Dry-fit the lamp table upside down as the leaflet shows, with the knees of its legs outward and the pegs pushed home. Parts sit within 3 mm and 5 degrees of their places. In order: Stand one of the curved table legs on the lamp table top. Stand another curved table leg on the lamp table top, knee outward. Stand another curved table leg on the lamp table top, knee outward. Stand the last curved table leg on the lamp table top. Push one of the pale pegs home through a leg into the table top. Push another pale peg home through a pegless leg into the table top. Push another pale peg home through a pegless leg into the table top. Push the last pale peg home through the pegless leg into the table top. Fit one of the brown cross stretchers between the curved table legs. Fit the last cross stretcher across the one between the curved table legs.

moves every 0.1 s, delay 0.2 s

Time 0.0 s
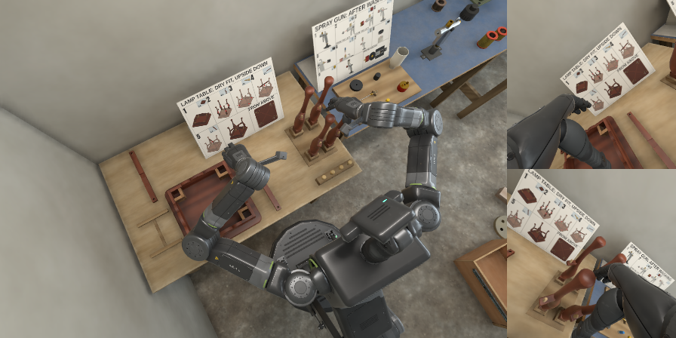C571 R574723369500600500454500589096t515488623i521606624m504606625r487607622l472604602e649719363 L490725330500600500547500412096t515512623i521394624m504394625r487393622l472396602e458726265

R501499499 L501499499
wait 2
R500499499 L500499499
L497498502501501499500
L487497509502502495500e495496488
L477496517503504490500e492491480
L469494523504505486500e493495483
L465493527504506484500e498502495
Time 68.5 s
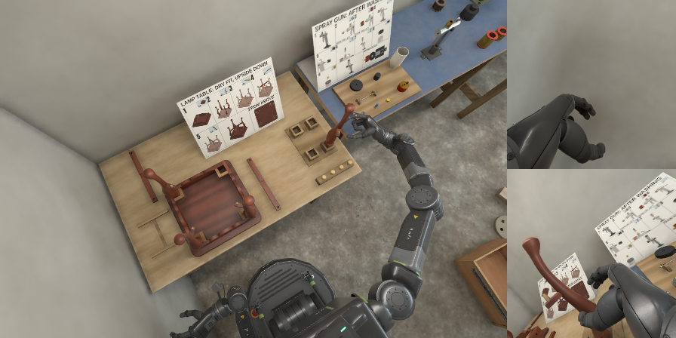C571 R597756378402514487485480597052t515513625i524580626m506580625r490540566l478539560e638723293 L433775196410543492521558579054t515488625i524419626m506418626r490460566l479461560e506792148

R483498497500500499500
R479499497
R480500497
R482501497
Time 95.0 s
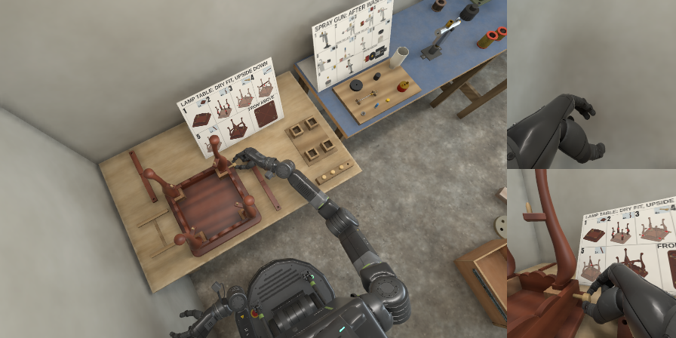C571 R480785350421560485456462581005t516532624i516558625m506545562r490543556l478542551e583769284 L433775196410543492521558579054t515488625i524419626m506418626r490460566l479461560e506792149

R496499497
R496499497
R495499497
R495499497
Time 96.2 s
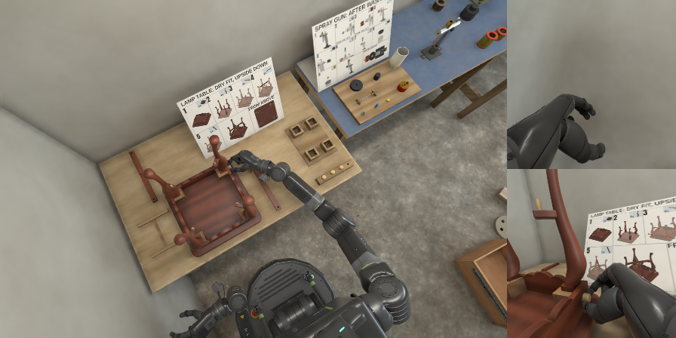C571 R475785347421560485456462581005t516532624i516558625m506545562r490543556l478542551e581769283 L433775196410543492521558579054t515488625i524419626m506418626r490460566l479461560e506792149

Rt502517494
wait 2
Rt500509498i501492498
Rt500500501i500499500
Rt500499500i500501500
Rt501499500i500501500
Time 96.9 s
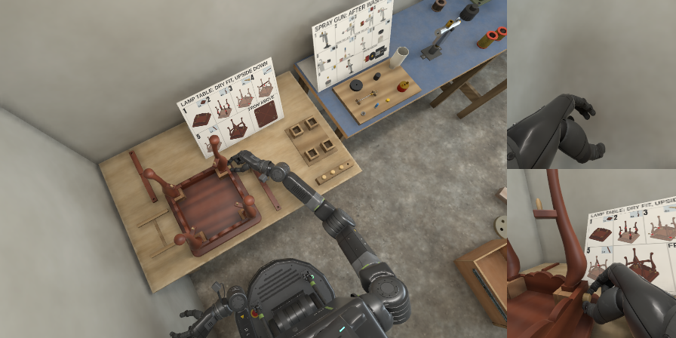C571 R475785347421560485456462581006t515531624i516559626m506545562r490543556l478542551e581769283 L433775196410543492521558579054t515488625i524419626m506418626r490460566l479461560e506792149

Rt501498499i500502499
Rt501497500i500503500
Rt501491500i500511500m500499504r500498504l501498502
Rt501488500i499513500m500500505r500499503l501497503
Rt501489500i499513499m500499508r500498507l500498505
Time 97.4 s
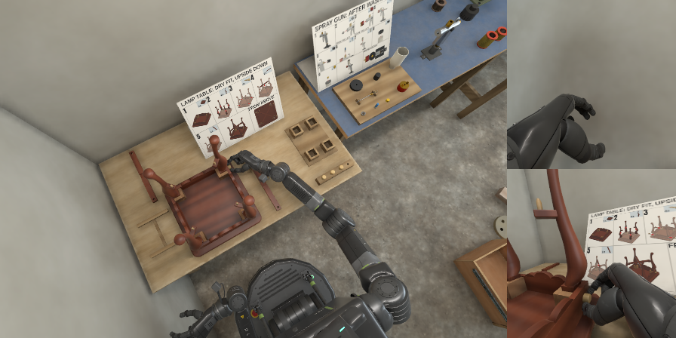C571 R475785347421560485456462581010t515529624i516562625m506545562r490543556l478542551e581769283 L433775196410543492521558579054t515488625i524419626m506418626r490460566l479461560e506792149

Rt501492500i500505500m500500506r500500504
R504497501t501495500i500499500m500499505r500500504l500500502
R513494505m500499504r500500502l501500502
R523492509500500499500t500502500i500497500r500500502
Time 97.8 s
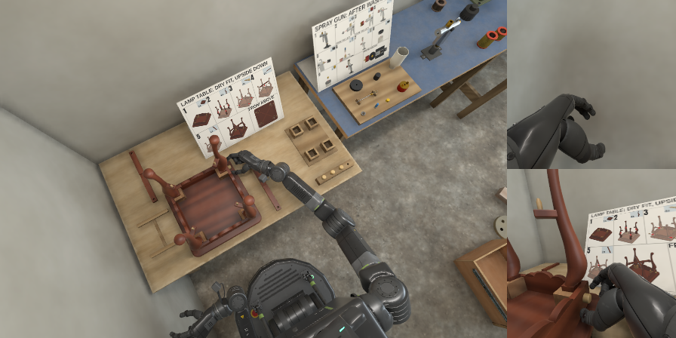C571 R475785347421560485456462581027t515517624i515575625m506544571r490541562l478539556e581769283 L433775196410543492521558579054t515488625i524419626m506418626r490460566l479461560e506792149

R529490511501500497500t500506500r500500502l501500502
R532489509504500493500
R535489505506501489500r500499501l500500502e536490510
R538491500508501486500t500503500i500499500r500499501e539490509
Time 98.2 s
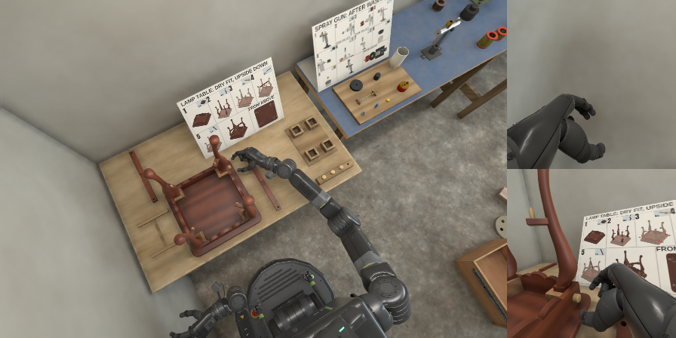C571 R485781351423562486454462581023t515519624i515572625m506543574r490541565l479539558e590768286 L433775196410543492521558579054t515488625i524419626m506418626r490460566l479461560e506792149

R540491498509501484500i500496500r500499500l500501500
R541493496508501484500t499500500i500499500
R542494494508501484500t500503500i500497500l501500500
R543495493508501484500t500501500i500501500
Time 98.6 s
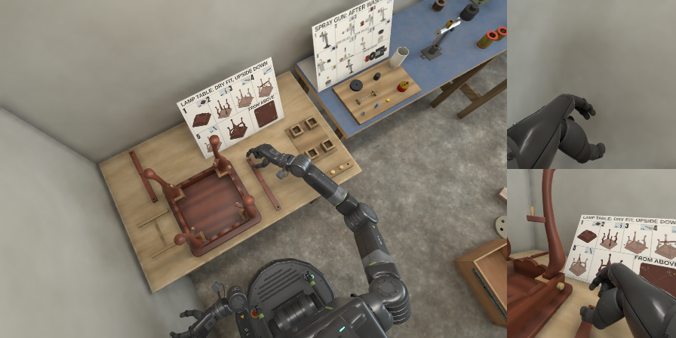C571 R502778352438579496448463577019t515522624i515570625m506543574r490540566l478539559e607763288 L433775196410543492521558579054t515488625i524419626m506418626r490460566l479461560e506792149

R542494494508501484500r500500501
R542495494508501484500
R541495494508500484500
R542494495507501483500
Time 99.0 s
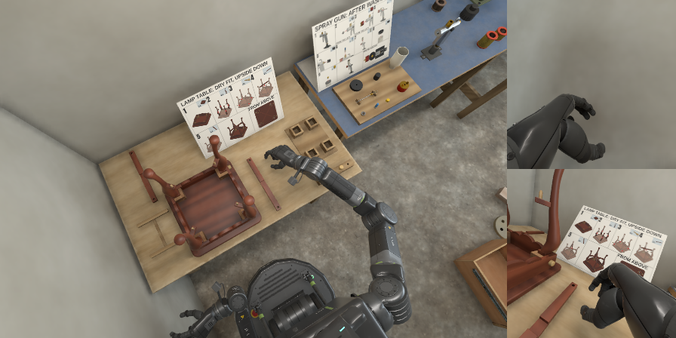C571 R522777350459591507441467574018t515524624i515570625m506543574r490540566l479539560e622759287 L433775196410543492521558579054t515488625i524419626m506418626r490460566l479461560e506792149

R542493495507501483500
R543493495508501484500
R543492496508501484500
R544490497507501483500
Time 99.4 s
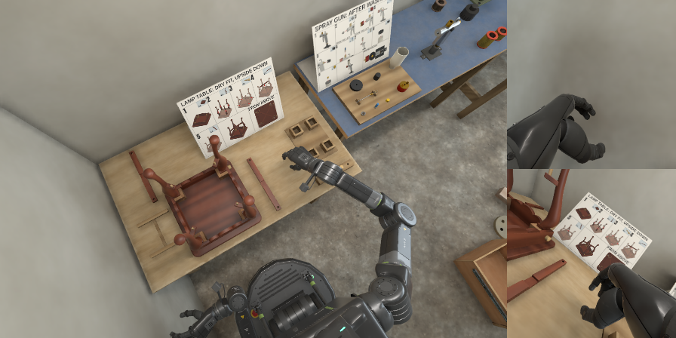C571 R541775348482596519435474571018t515524624i515571625m506543574r490540566l479539560e635751285 L433775196410543492521558579054t515488625i524419626m506418626r490460566l479461560e506792149

R545489496507501483500
R546489496507501483500
R546489496507501484500
R546489497507501484500
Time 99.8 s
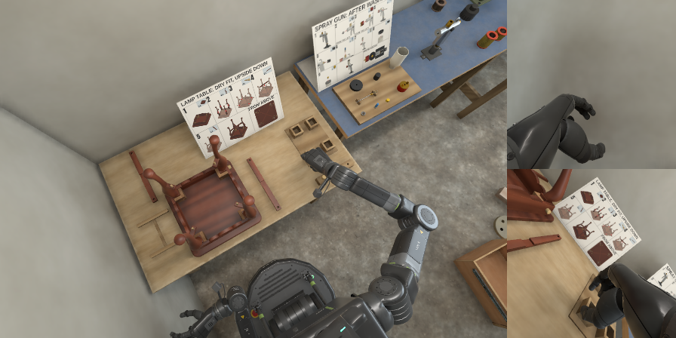C571 R562771347506595530431482570018t515524624i515571625m506543574r490540566l479539560e647741281 L433775196410543492521558579054t515488625i524419626m506418626r490460566l479461560e506792149

R544491497507502483500
R540495497507502483500
R534501497506501483500
R524510498505501485500
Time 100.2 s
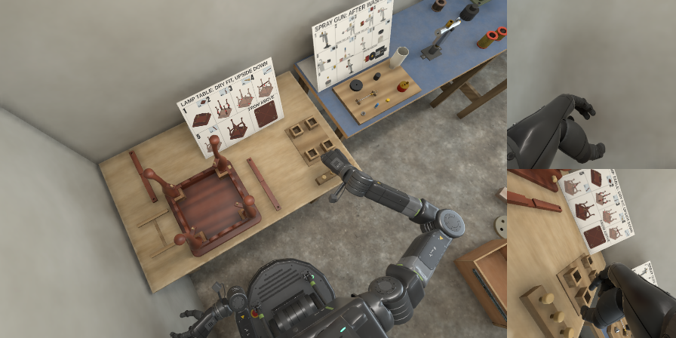C571 R583767346529587540429491570018t515524624i515571625m506543574r490540566l479539560e657728275 L433775196410543492521558579054t515488625i524419626m506418626r490460566l479461560e506792149

R512519499504501489500
R504518499503501493500
R500509500
hold
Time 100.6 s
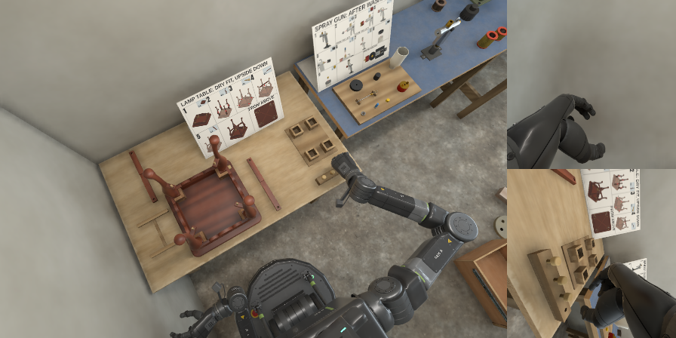C571 R592772345545577545429500571018t515524624i515571625m506543574r490540566l479539560e658728274 L433775196410543492521558579054t515488625i524419626m506418626r490460566l479461560e506792148

hold
hold
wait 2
R498499501
hold
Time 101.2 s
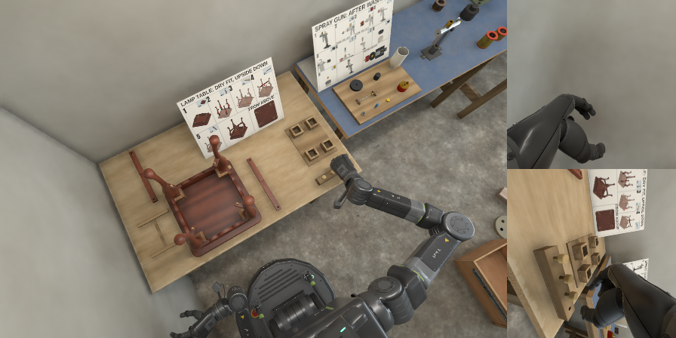C571 R593773345546576546430500571018t515524624i515571625m506543574r490540566l479539560e658728274 L433775196410543492521558579054t515488625i524419626m506418626r490460566l479461560e506792149

hold
hold
R500508499
R500517498
R500519498
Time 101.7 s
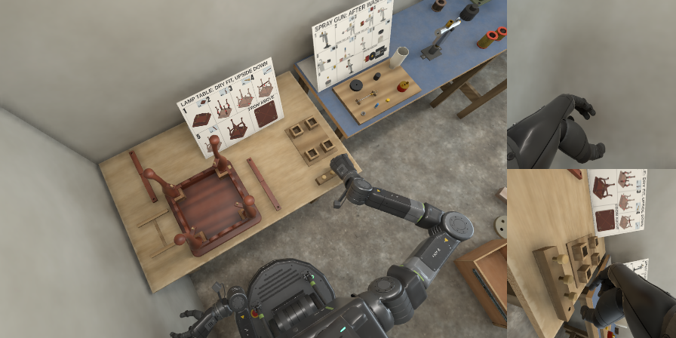C571 R592773345546576546430500571018t515524624i515571625m506543574r490540566l479539560e658729274 L433775196410543492521558579054t515488625i524419626m506418626r490460566l479461560e506792149

R500515499t500502500i500498500
R499508500t500507500i500492500
R499503500t500511500i501489500
Rt500510500i501488500
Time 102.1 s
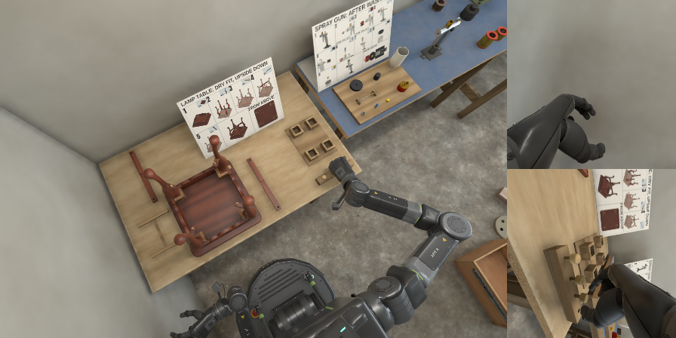C571 R593781344546576546430500571017t515525624i515570625m506543574r490540566l479539560e658731273 L433775196410543492521558579054t515488625i524419626m506418626r490460566l479461560e506792149

Rt500501500i500497499
Rt501505498i501493497m500500498r500500498l500500499
Rt501513496i502488495m500500497r500500497l500500497
R499494500t501516495i502486495m500500497
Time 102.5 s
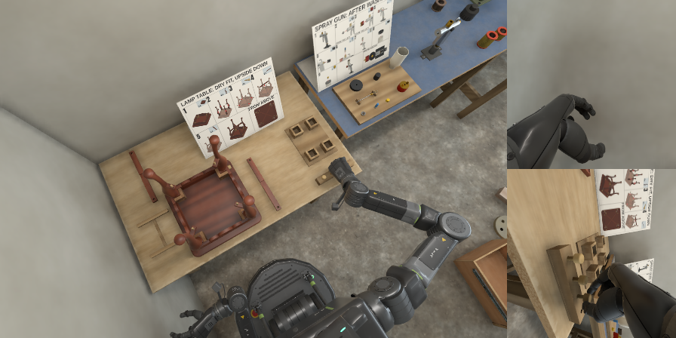C571 R593781345546576546430500571006t515531624i516561625m506543574r490540566l479539560e658731273 L433775196410543492521558579054t515488625i524419626m506418626r490460566l479461560e506792149

R499489500m500500497r500500497l501500497
R499485500t502515495i502485495m500500497r500500497l501501497
R499484500t502515495m500500497
R499480500m500500497r500500497l500500498
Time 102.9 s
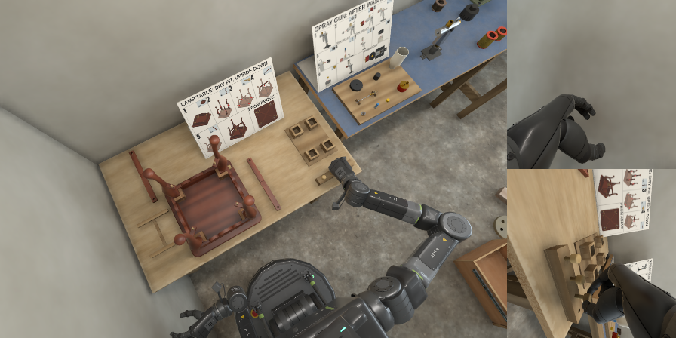C571 R593778345546576546430500571003t515533624i516560625m506543570r490540563l479539556e658730274 L433775196410543492521558579054t515488625i524419626m506418626r490460566l479461560e506792149

R499478500m500500497l500500498
R499486500m500500497r500501497l500500498
R499494500
Rm500500497r500501498l500501498
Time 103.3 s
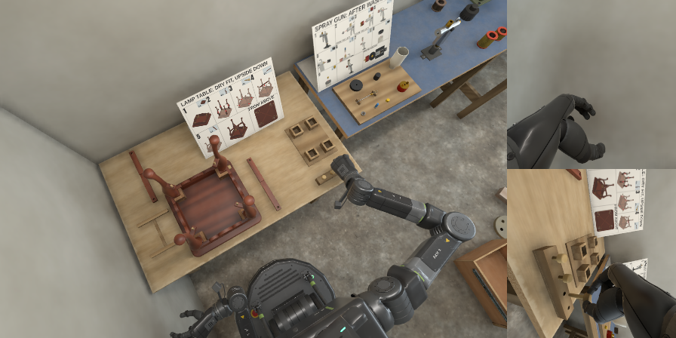C571 R593770345546576546430500571003t515533624i516559625m507544567r490540559l479540553e659727274 L433775196410543492521558579054t515488625i524419626m506418626r490460566l479461560e506792149

hold
R499498499500500501500
R496491490496501506500m500501499r500501499l500501499
R494483481491502511500
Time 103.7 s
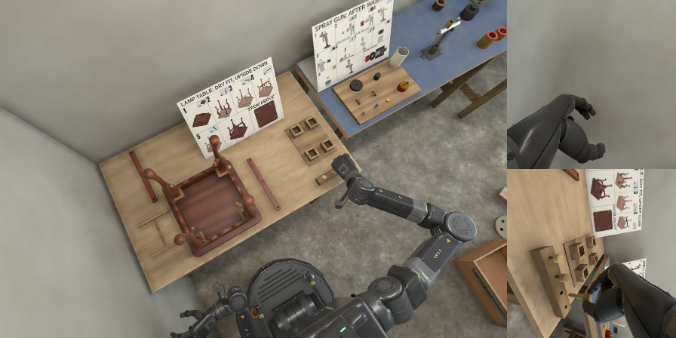C571 R593770344546576546430500571003t515533624i516559625m507544564r490541557l478541551e659727274 L433775196410543492521558579054t515488625i524419626m506418626r490460566l479461560e506792149

R491480478488502514500
R488482478488502514500r499502499
R483485479488501515500
R479487482489501515500
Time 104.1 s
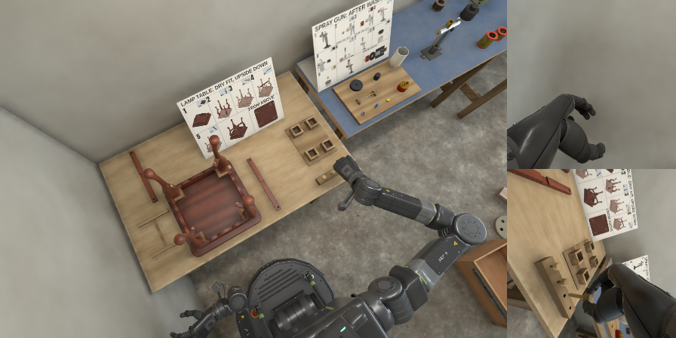C571 R590764336534588534432498573004t515533624i516559625m507545563r490542556l478542551e662718271 L433775196410543492521558579054t515488625i524419626m506418626r490460566l479461560e506792149

R475490484489502515500
R470494485489502516500
R466497488489501516500
R463500489489501516500e488521512
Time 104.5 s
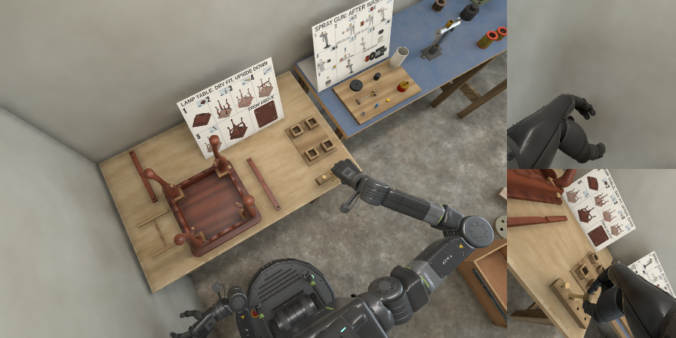C571 R579759328513597518434495575004t515533624i516559625m507545563r490543556l478542550e661719272 L433775196410543492521558579054t515488625i524419626m506418626r490460566l479461560e506792149

R460503490490501516500e485524513
R458504490490501516500e483527513
R456507490490501516500e480530513
R456509491490502515500e478530512
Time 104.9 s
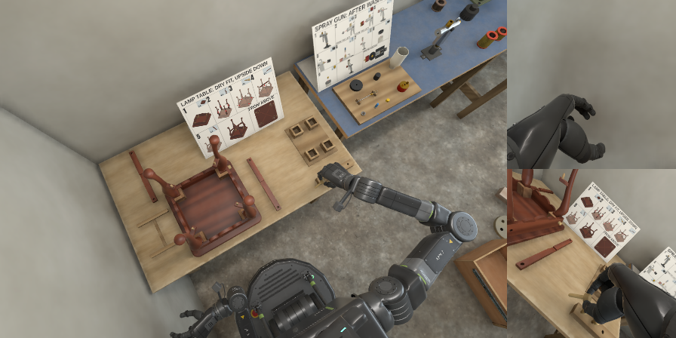C571 R562760322489599503437491577004t515533624i516559625m507545563r490543556l478542550e655730277 L433775196410543492521558579054t515488625i524419626m506418626r490460566l479461560e506792148

R456511492490502515500
R456514491490502516500
R457518490490502516500
R458521490490502516500
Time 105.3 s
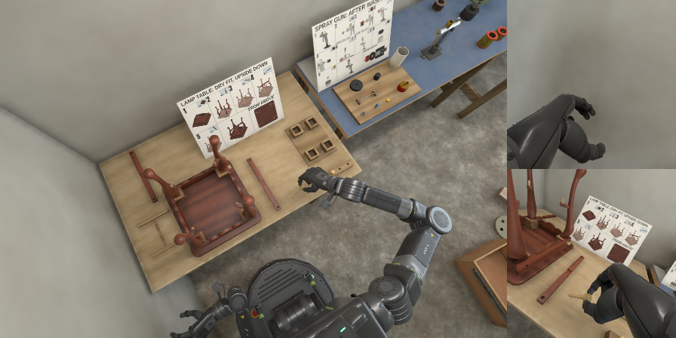C571 R543764318467594489441489580004t515533624i516559625m507545563r490543556l478542550e645743282 L433775196410543492521558579054t515488625i524419626m506418626r490460566l479461560e506792149

R461526489489502515500
R465530488489503514500
R469531487489504513500
R474528487490504512500
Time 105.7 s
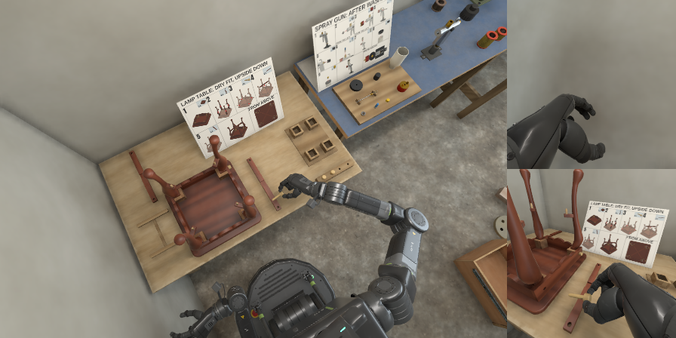C571 R525774313446581475446490584004t515533624i516559625m507545563r490543556l478542550e635758279 L433775196410543492521558579054t515488625i524419626m506418626r490460566l479461560e506792149

R478519488492503509500
R481511489495502507500
R488505493
R496501497499501501500
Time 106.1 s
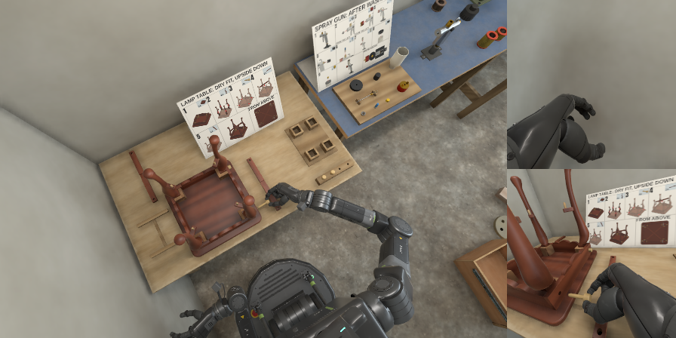C571 R513784308433567468452493587004t515533624i516559625m507545563r490543556l478542550e629769274 L433775196410543492521558579054t515488625i524419626m506418626r490460566l479461560e506792149

hold
hold
hold
hold
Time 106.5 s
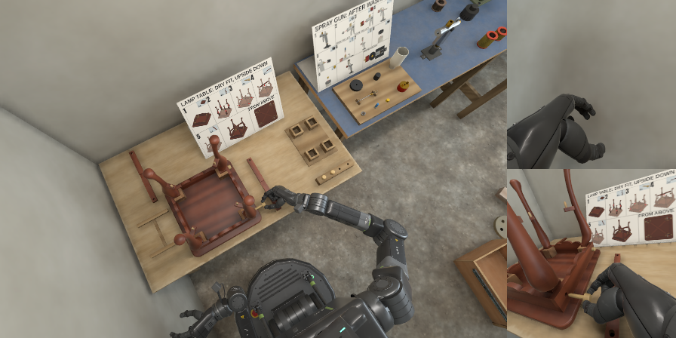C571 R512785306431565468453493588004t515533624i516559625m507545563r490543556l478542550e628770273 L433775196410543492521558579054t515488625i524419626m506418626r490460566l479461560e506792149

R500500500
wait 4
R498499499500499500500
R497499499
R497500499500499500500
R497500499
R496499499
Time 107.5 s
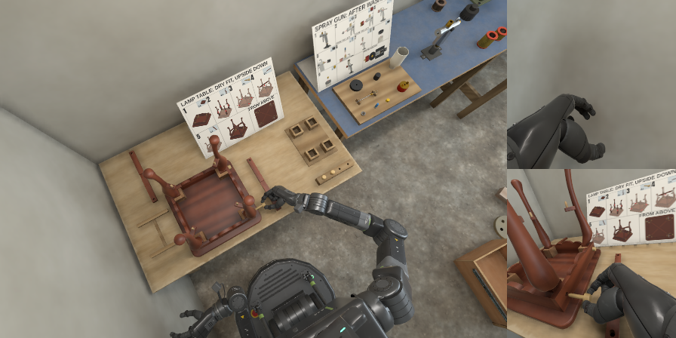C571 R511785306431565467452494588004t515533624i516559625m507545563r490543556l478542550e628770273 L433775196410543492521558579054t515488625i524419626m506418626r490460566l479461560e506792149

R496499499
R497500498
R497499498
R496499498
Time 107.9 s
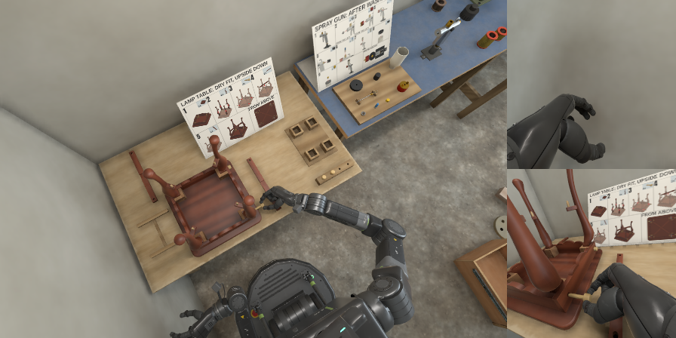C571 R510785306431565467452493587004t515533624i516559625m507545563r490543556l478542550e627771273 L433775196410543492521558579054t515488625i524419626m506418626r490460566l479461560e506792149

R495499498
R495500498
R496499498
R496499498
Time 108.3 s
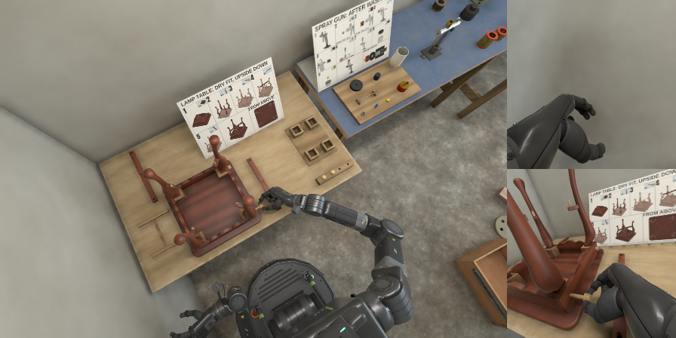C571 R508785305431565467452493587004t515533624i516559625m507545563r490543556l478542550e625772273 L433775196410543492521558579054t515488625i524419626m506418626r490460566l479461560e506792149

R495499497
R495500497
R495500497
R495500497
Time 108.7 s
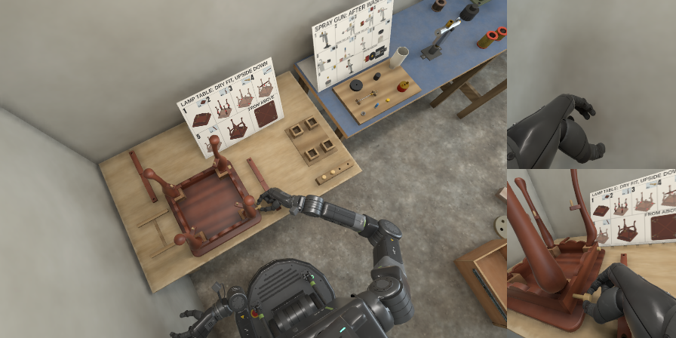C571 R506785304431565467452494587004t515533624i516559625m507545563r490543556l478542550e624773273 L433775196410543492521558579054t515488625i524419626m506418626r490460566l479461560e506792149

R494499497
R494499497
R495500497
R495500497
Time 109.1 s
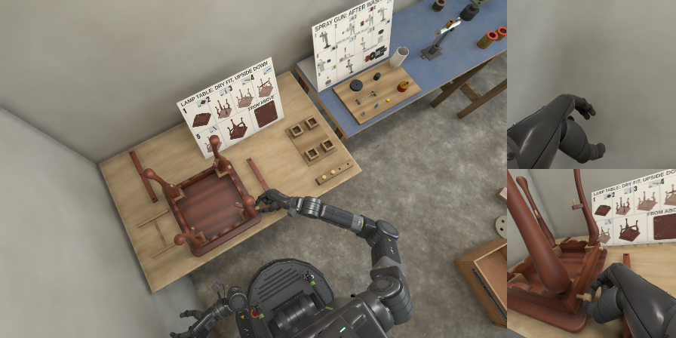C571 R504784302431565467452493587004t515533624i516559625m507545563r490543556l478542550e621774272 L433775196410543492521558579054t515488625i524419626m506418626r490460566l479461560e506792149

R495500498
R496500498
R496500498
R497500498
